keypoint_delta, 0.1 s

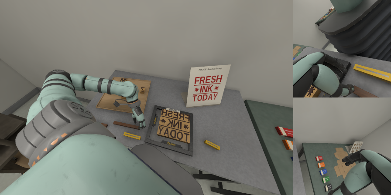R 473 13 64, 0 100 0, 97 0 25, 81, tips 13 -10 103, 18 89 104, 3 90 105. L -60 519 219, -15 98 -15, -69 0 72, 28, tips 12 -19 105, 18 -59 106, 3 -60 105. Base. Head 35 50. Camera 1473, -2 78 62, 100 2 0

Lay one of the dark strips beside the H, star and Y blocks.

R500500500 L463498500509502510492502508t500497499i500501500m500501499 B500500500 E500500
